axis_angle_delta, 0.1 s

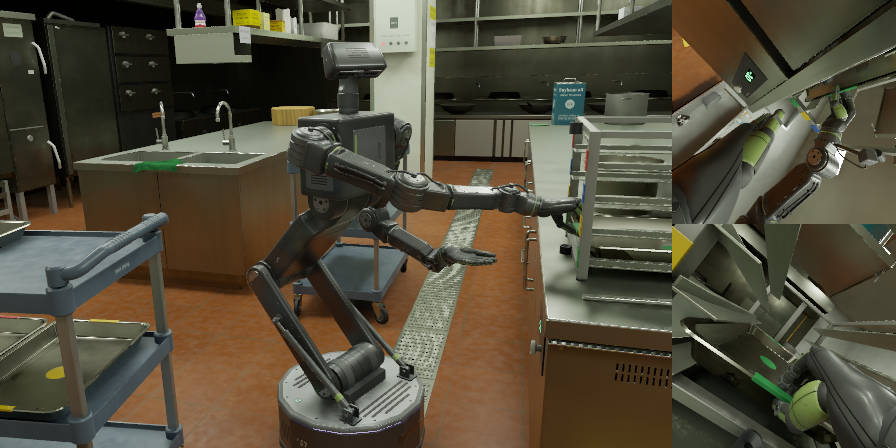R 676 184 877, 58 26 -77, 70 32 64, 3, tips 15 33 122, 21 50 124, 4 51 123, -12 51 121, -28 53 109. L 395 111 838, 37 -20 91, -81 42 42, 29, tips 55 -104 74, 26 -144 97, 4 -153 102, -18 -145 97, -40 -124 84. Base. Camera 1109 -1388 1314, -62 74 -26, 77 64 -2

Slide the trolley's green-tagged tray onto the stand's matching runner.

right position: -0.2 0.1 0.0; rotation: 0.16 0.71 -0.69 0.1; gripper: 2.8; thumb: 0.0 -1.2 0.2; index: 0.1 1.9 0.1; middle: 0.0 1.5 0.2; ring: 0.0 1.1 0.0; little: 0.0 1.6 0.0
left position: 0.0 0.0 0.0; gripper: 2.9; thumb: 0.0 -0.1 0.0; index: 0.0 0.1 0.0; ring: 0.0 0.0 0.0; little: 0.0 0.0 0.0
base: 0.0 0.0 0.0
